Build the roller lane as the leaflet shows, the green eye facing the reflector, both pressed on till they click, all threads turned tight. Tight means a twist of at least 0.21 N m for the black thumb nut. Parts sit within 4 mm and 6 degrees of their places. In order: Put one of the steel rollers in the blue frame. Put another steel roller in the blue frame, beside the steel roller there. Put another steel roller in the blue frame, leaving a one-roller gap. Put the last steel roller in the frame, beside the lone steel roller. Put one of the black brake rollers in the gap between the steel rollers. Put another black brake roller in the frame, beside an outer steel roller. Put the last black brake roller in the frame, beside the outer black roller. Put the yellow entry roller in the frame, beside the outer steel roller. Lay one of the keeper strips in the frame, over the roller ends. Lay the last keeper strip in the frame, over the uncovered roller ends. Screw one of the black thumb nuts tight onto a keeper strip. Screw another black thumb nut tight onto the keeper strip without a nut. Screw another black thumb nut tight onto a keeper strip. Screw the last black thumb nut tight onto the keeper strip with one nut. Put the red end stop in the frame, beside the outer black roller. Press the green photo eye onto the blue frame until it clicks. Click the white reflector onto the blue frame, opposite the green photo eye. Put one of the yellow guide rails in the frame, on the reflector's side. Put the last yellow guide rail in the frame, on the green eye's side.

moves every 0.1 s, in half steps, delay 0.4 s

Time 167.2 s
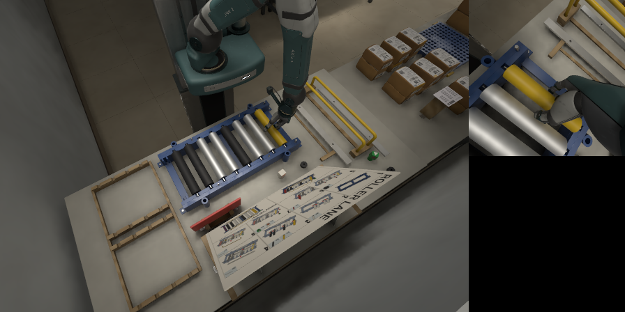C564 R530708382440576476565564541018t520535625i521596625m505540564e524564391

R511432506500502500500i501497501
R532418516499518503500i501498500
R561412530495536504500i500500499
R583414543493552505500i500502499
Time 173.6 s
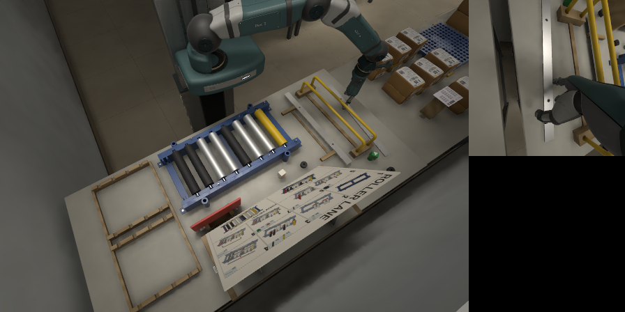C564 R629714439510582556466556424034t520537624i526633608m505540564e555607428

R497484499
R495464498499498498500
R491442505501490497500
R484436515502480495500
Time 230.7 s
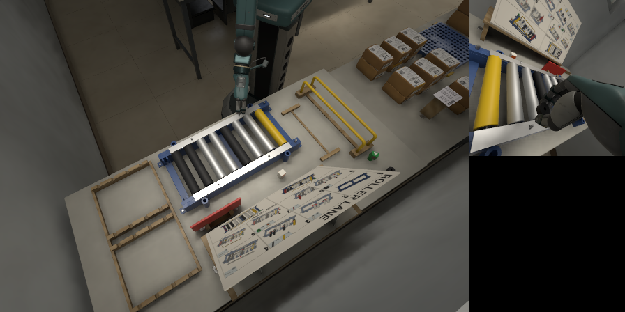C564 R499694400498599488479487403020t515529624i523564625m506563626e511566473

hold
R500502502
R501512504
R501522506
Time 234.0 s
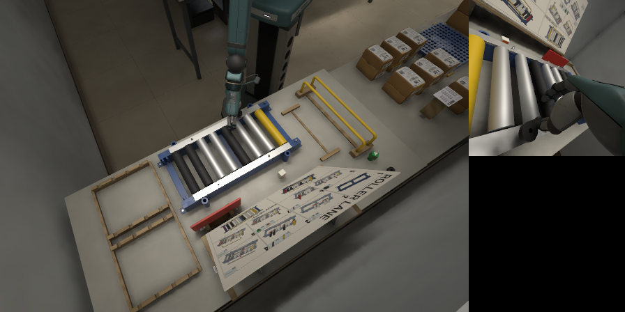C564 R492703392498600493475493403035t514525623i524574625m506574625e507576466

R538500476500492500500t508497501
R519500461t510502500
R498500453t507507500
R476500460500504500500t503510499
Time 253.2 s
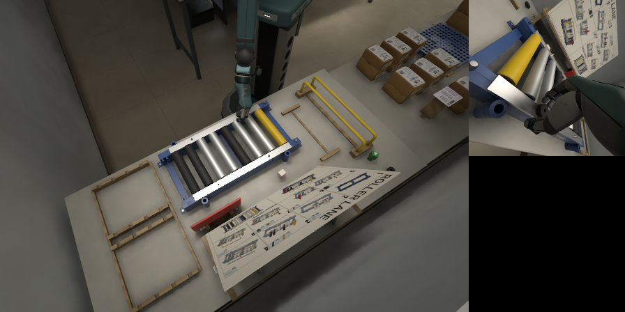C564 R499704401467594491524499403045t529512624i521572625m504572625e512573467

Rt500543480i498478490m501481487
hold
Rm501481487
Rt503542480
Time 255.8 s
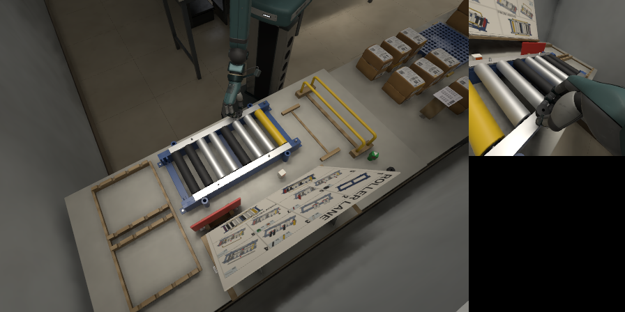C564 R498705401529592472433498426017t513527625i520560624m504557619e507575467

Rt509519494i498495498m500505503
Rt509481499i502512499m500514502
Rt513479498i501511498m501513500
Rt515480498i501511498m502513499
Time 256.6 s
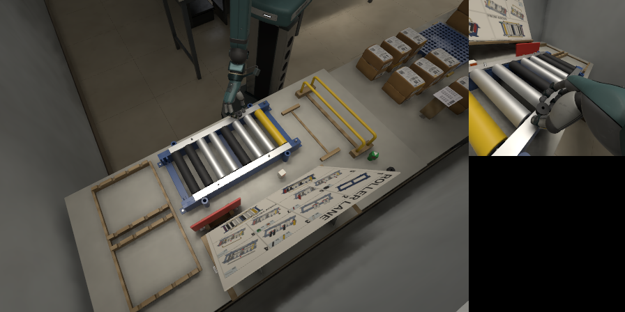C564 R498705401530590469430499428043t529511623i528573623m505565617e507576466

Ri495498501m499497504
Ri498499501m499495504
R504504501t500501500m498494503
Rt500501500m497496504
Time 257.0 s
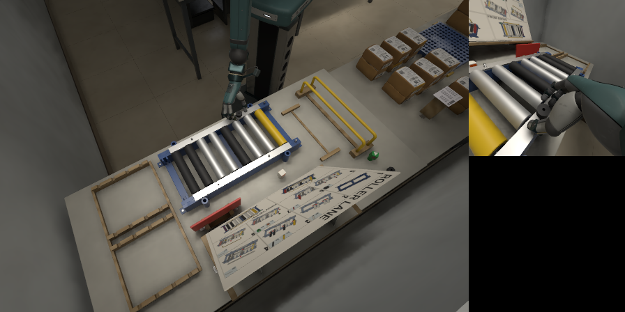C564 R497705401530590468430498429043t521516624i525574625m505574622e506576467

Rm497498502
R506510503504498501500m498501501
R506510501511488508500m500505498
R506506499517476517500m501508497
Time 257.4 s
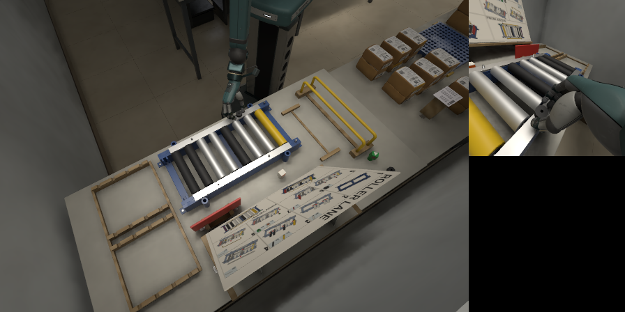C564 R497704401530590468430497429037t519520625i522572626m504570626e506575467

R509502497522462526500m502510496
R507498493523452534500m503508497
R507498493522446538500i500501499m501499500
R507498495518446537500i501502499m499495502
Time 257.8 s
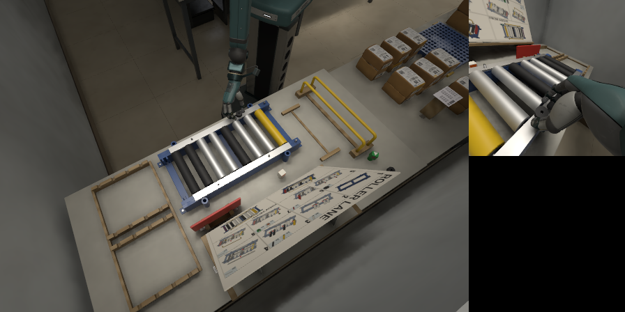C564 R497704401527592473434497425037t519520625i522572626m503571625e507574467

R509500497512444538500i501504500m499494503
R511500498508444540500i501505501
R510500500503446541500i500501501m500498501
R508500501499448540500i499498500m499498501
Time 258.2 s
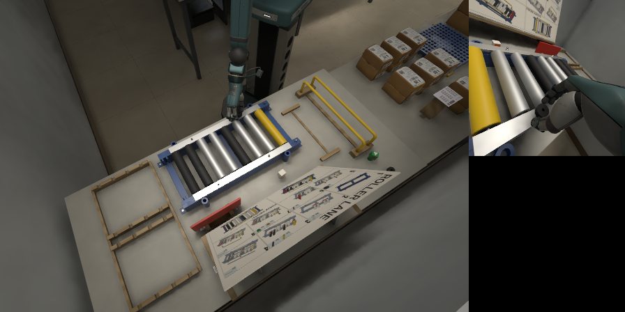C564 R498704401509599494464498407039t519520625i522571625m505578623e509573468

R506502503498458534500m500499500
R506502503498468526500
R504502501498482514500
hold
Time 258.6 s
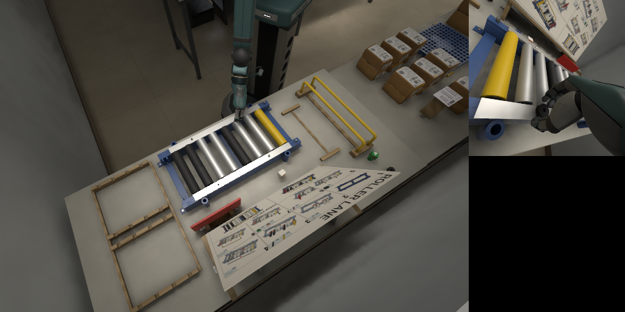C564 R498704401481598497504497400039t519520625i523575626m504573625e511573468

R500500500500500500500
hold
Rt500508500i499493500m500493500
Rt501526497i500485499m500482496
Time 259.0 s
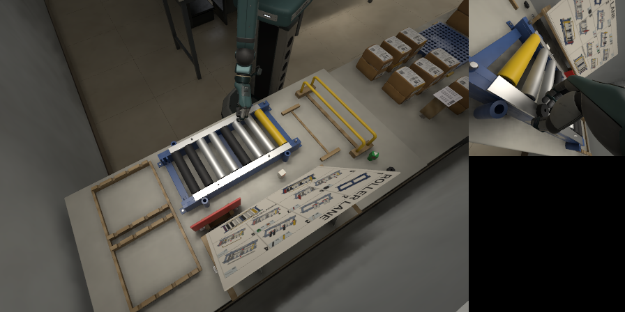C564 R499704401467594490524498403037t519520625i522573625m504572625e512573467

Rt503537489i500477493m500479490
Rt504542481i499478491m501479488
Rt504542479i498478490m501480487
R500498498i498478490m499480487
hold
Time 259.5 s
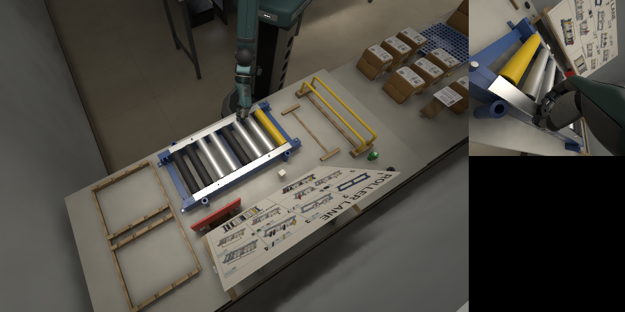C564 R499705401467594491524499403019t519529625i522564625m504561624e512573467

hold
Rm499481488
hold
hold
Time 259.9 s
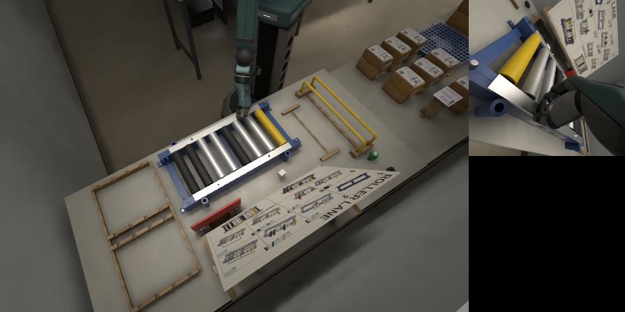C564 R498705401467594491523499403017t520529625i525563624m506559622e512573467

R502498498499508492500
R500498498501520484500
R498498498502530476500
R498498498501536472500
R496498497499540469500
R496498497497542469500
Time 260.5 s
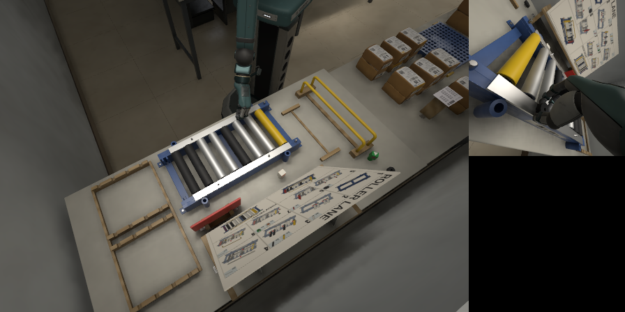C564 R498705401470595493519499402017t520529625i526562624m505559622e511573467

R496498499495542469500
R496498499493542470500
R496498499491542470500
R496498499489542470500
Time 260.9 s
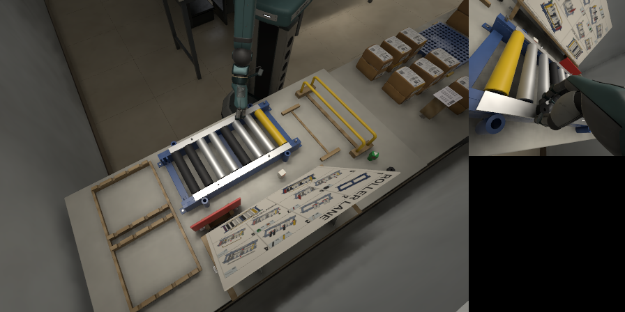C564 R498705401488599499494498400017t515528625i526561624m505560621e510573468

R496498499485542471500
R496500501483542471500
R496500501480540472500
R495502503480538474500
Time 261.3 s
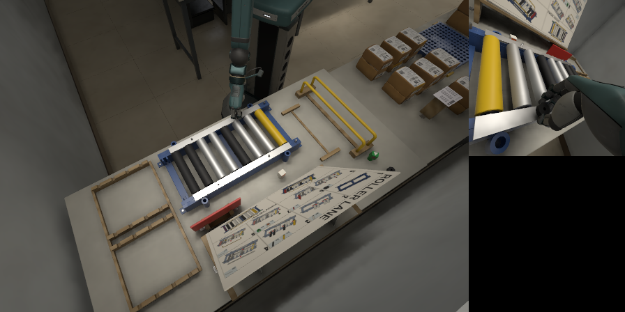C564 R498705401509600495465499406013t509531624i527560624m505558620e508573468

R495502503482530477500t526537482
R496502501487524482500
R500502500491514490500t527534484
Rt525534483m500487491
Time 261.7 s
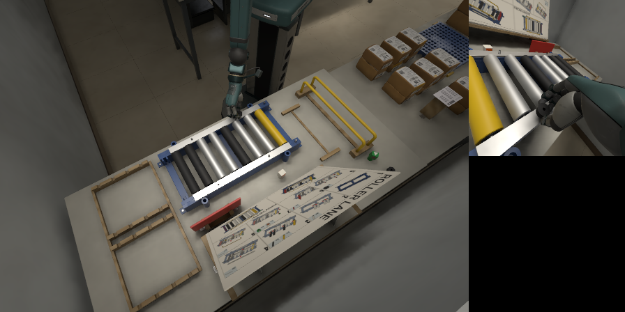C564 R498705401524595480441498419011t503533623i527560624m505558620e507574467

R506500491496502499500t525534483m501486489
Rm501486488
Rt521513495i499497498m500504503
Rt517477502i502512499m501516504
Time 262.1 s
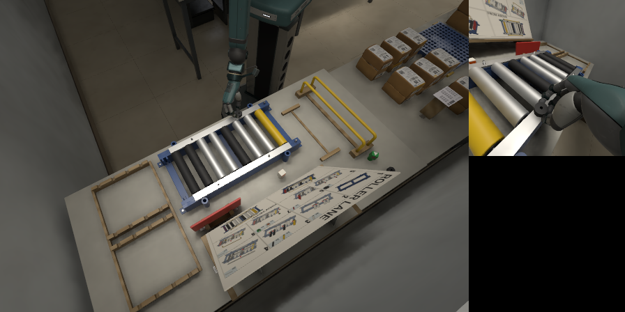C564 R497705402530591470430500428005t505537622i527562624m505551617e506575467

R504498490t517475501i501511498m504515503
Rt518477501i501511498m505515502
R500502498t509489499i501505500m506516501
Rt500501501i498500502m499512503
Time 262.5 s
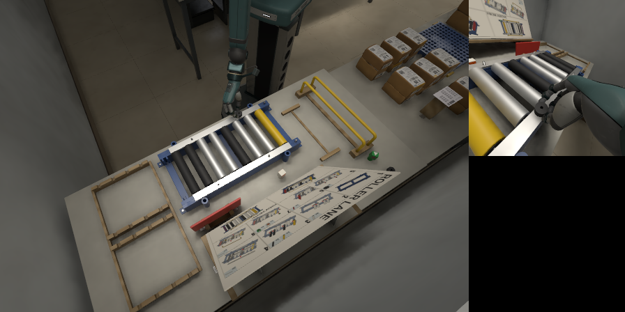C564 R497705403530591470430500428005t505537621i528564624m504551617e506575467

R495500503t497506502i495498503m496504504
Rt496507501i494497502m495498503
Rt498505501m496496503
Rm496494503
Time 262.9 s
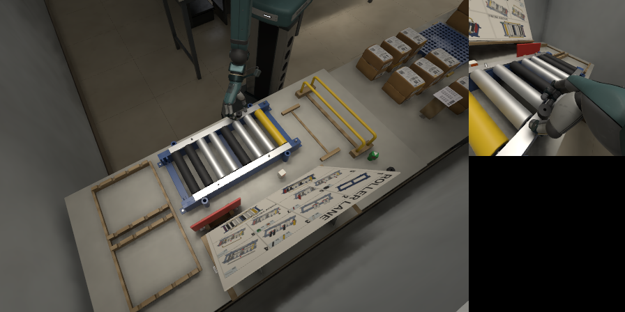C564 R498705401530590469430499428047t524513623i529576622m510573621e507576466

R502504502m495493503
hold
R504510503m498497501
R504510503504498501500m501501499
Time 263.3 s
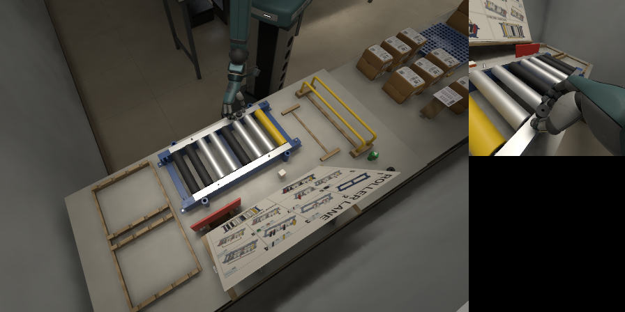C564 R497704401530590468430498429038t520520624i523573625m505573625e506575467

R506510501511488508500m503506498
R506506499517476517500m505509496
R509500495522462528500m506511497
R507496493523452534500i499500500m504508500
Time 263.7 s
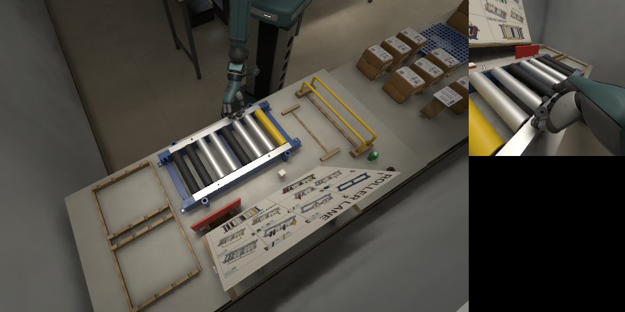C564 R497704401529590468431497428036t520520625i523573625m502569626e506575467

R507496493520448536500m499499503
R507498495516446537500i499502501m496494503
R509500497512444538500
R511500498510444540500i500504502m498496500
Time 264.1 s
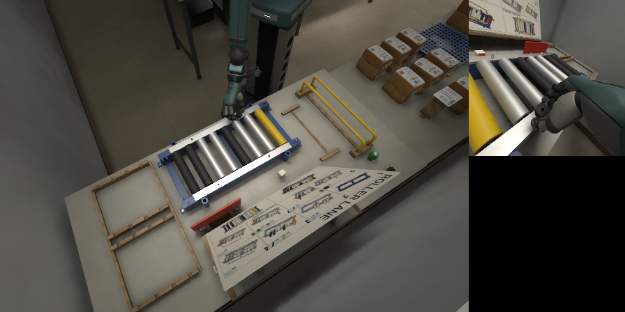C564 R498704401520597484447497415040t520520625i522572625m508579622e508573468

R508502499503444541500i501504501
R508502501499448540500
R508502503498458534500i501499499
R506500501498468526500i500497499
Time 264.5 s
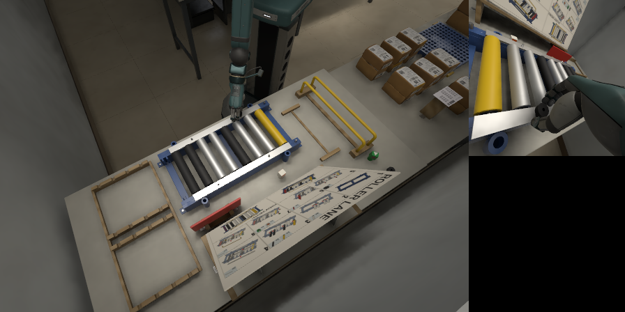C564 R498704401495600498484498401038t520520625i521573626m505574625e510573468

R502500500498484514500
R500502500499494504500i499499500
hold
R500500500500500500500
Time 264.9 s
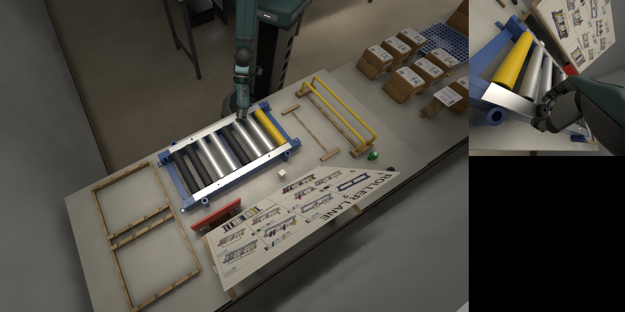C564 R499704401470595493519498402038t520520625i522574626m504573625e512573467

hold
hold
hold
hold
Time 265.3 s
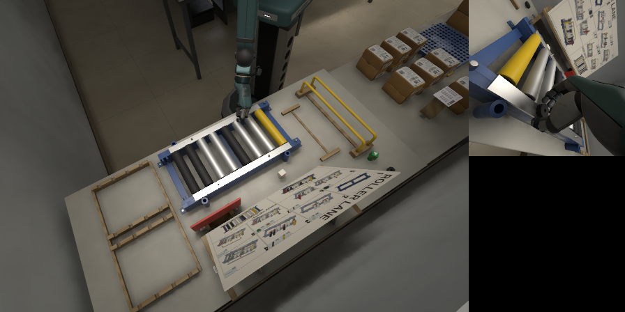C564 R499705401467594491524499403038t520520625i521573626m504573625e512573467

hold
hold
hold
hold
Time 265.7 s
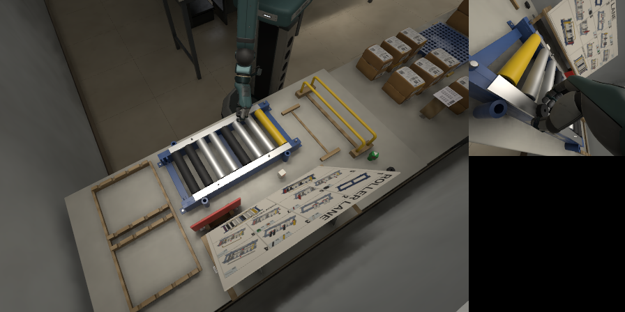C564 R499704401467594490524498403038t520520625i521573626m504573625e512573467

Rt500515500i500487500m500486501
Rt502533493i500477493m500478490
Rt504537488i500477493m501478490
Rt505542479i499478490m501480487
Rm501481487
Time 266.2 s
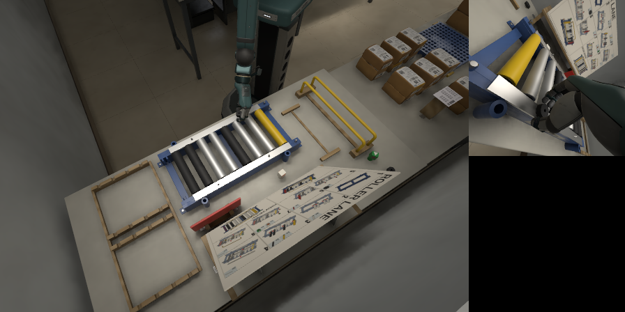C564 R499704401467594490524498403031t520524625i521570626m504570626e512573467

Rt505541480m500481487
hold
hold
hold
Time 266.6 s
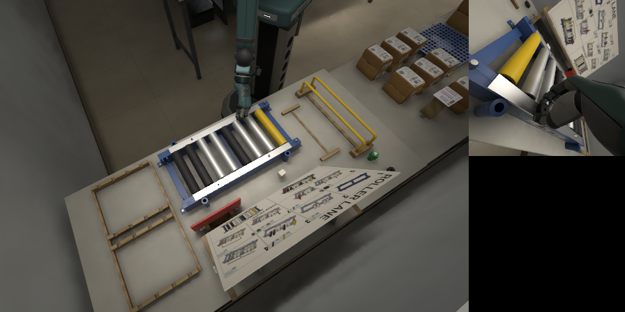C564 R498705401467594491523499403017t520529625i525563625m505558621e512573467

R502498500499510492500
R502498498501520484500
R500498498502528476500
R498498498501536472500
R498498500499540469500
R498498500497542469500
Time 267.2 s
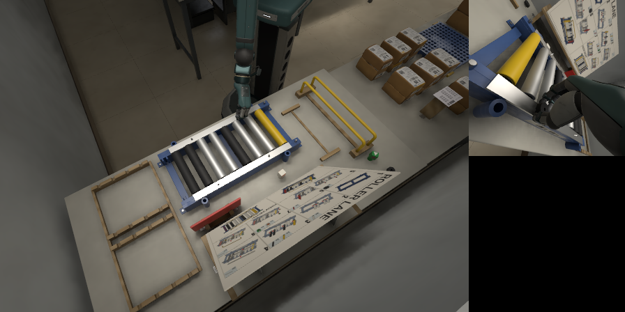C564 R498705401470595493519499402017t520529625i525563625m506558621e511573467

R496498499495542469500
R496500501495542469500
R496500501493544470500t517542480
R495500503489544470500t522541480i495483492
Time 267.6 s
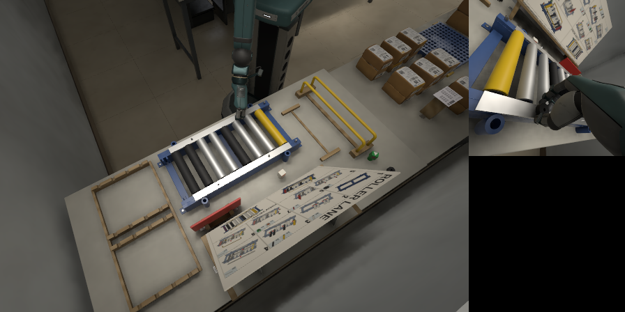C564 R498705401488599499494498400017t515528625i525561624m506560620e510573468

R496500501485542471500t524540481m500485492
R496500501483542471500t524539481
R498500502483540471500t522540480i496480491m498485491
R502502500480536474500m495484490
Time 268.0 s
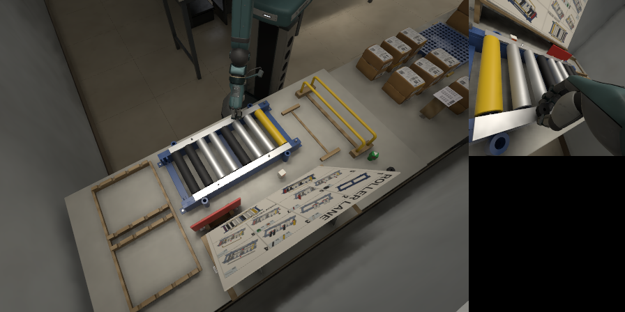C564 R498705401509600495465499406015t510529625i526560624m506558620e508573468

R502502500481530479500
R500500498485522483500
R501500496489514490500
hold
